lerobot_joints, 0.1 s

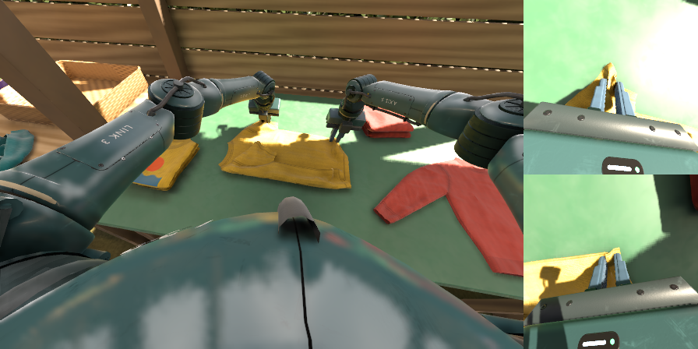R joints 85 19 -106 49 -86 68 -148, 635 -190 15, 13 -1 -99, -2 -100 0, 14. L joints 82 -1 -111 28 -89 51 -146, 710 86 17, 44 -1 -90, -1 -100 0, 17. Torso joints 357. Base. Head 9 54. Camera 100 11 474, 58 9 -81, 15 -99 0
{"right_j1.pos": 85.0, "right_j2.pos": 19.2, "right_j3.pos": -105.5, "right_j4.pos": 48.7, "right_j5.pos": -86.2, "right_j6.pos": 67.9, "right_j7.pos": -148.4, "right_grip.pos": 13, "left_j1.pos": 82.4, "left_j2.pos": -0.9, "left_j3.pos": -111.4, "left_j4.pos": 27.8, "left_j5.pos": -89.2, "left_j6.pos": 51.0, "left_j7.pos": -145.6, "left_grip.pos": 15, "t1.pos": 356.5, "forward.pos": 0.0, "left.pos": 0.0, "turn_left.pos": 0.0, "pan.pos": 8.6, "tilt.pos": 54.3}

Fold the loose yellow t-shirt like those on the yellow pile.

{"right_j1.pos": 84.5, "right_j2.pos": 18.7, "right_j3.pos": -105.2, "right_j4.pos": 47.6, "right_j5.pos": -85.7, "right_j6.pos": 67.9, "right_j7.pos": -149.2, "right_grip.pos": 9, "left_j1.pos": 81.9, "left_j2.pos": -1.1, "left_j3.pos": -111.3, "left_j4.pos": 27.2, "left_j5.pos": -88.9, "left_j6.pos": 51.0, "left_j7.pos": -146.1, "left_grip.pos": 10, "t1.pos": 356.0, "forward.pos": -0.1, "left.pos": -0.2, "turn_left.pos": 0.0, "pan.pos": 8.5, "tilt.pos": 54.2}
